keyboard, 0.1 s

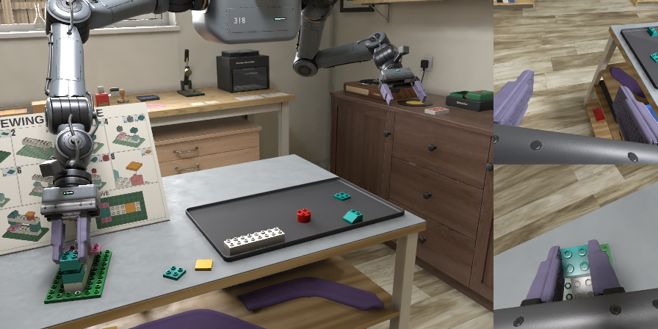R -324 396 703, 11 72 -68, -99 0 -16, 31. L 489 269 1392, 10 51 -85, -100 5 -8, 94. Base. Camera 471, -1 32 95, 100 3 0

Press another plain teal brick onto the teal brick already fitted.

R> f1 s1 x31
